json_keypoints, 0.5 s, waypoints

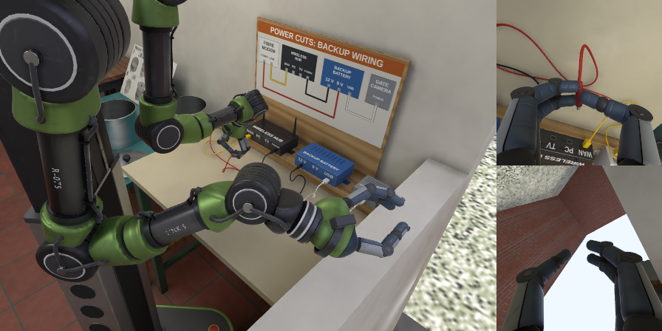R 531 -202 458, 93 35 -8, -26 81 53, 22, tips 0 -20 146, 12 19 147, -12 19 147. L 213 437 102, -3 -4 -100, -91 40 1, 0, tips 0 9 124, 12 -8 129, -12 -10 130. Base. Camera 310 -620 865, -3 79 -61, 100 5 2
{"right": {"points": [419.4, -244.7, 467.5, 536.8, -219.3, 447.3, 525.7, -185.2, 469.5], "thumb": [0.0, -20.4, 145.7], "index": [11.5, 19.0, 146.7], "middle": [-11.5, 18.7, 146.9]}, "left": {"points": [216.2, 441.9, 221.4, 203.5, 441.6, 101.6, 222.2, 433.3, 101.4], "thumb": [0.0, 8.8, 124.0], "index": [11.5, -8.0, 129.3], "middle": [-11.5, -9.6, 130.1]}, "base": [0.0, 0.0, 0.000]}

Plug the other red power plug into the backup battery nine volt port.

{"right": {"points": [419.5, -244.6, 467.3, 536.9, -219.1, 447.2, 525.8, -185.0, 469.4], "thumb": [0.0, -20.5, 145.6], "index": [11.5, 18.3, 146.5], "middle": [-11.5, 18.2, 147.0]}, "left": {"points": [338.5, 375.6, 217.6, 326.5, 376.9, 97.8, 341.0, 363.1, 97.9], "thumb": [0.0, -9.5, 109.9], "index": [11.5, 9.1, 117.4], "middle": [-11.5, 9.3, 117.9]}, "base": [0.1, 0.0, 0.000]}
